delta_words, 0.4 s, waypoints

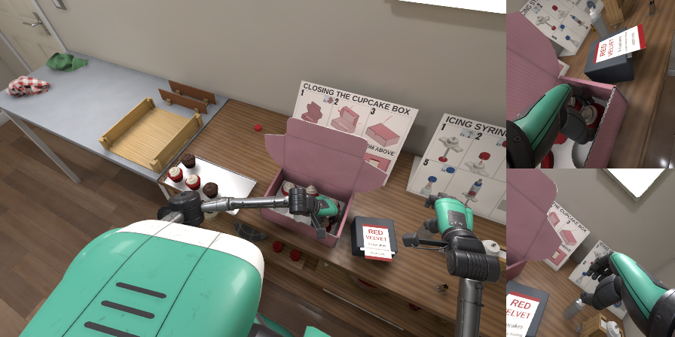R 416 674 343, 14 90 41, 29 -44 85, 34, tips 15 23 125, 21 71 125, 4 71 125, -12 72 122, -28 74 110. L 180 866 420, 0 100 -1, -92 -1 -39, 49, tips 15 -15 124, 24 -79 125, 6 -80 125, -10 -42 59, -21 -41 53. Base. Camera 913, -5 79 61, 100 7 0

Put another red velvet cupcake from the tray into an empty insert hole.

R right 0 open 1t500500500i500500500m500500500r500500500l500500500 L down 4 tipaway 0 open 5t500503500i500497500m500496500r500500500l500500500 B500500500
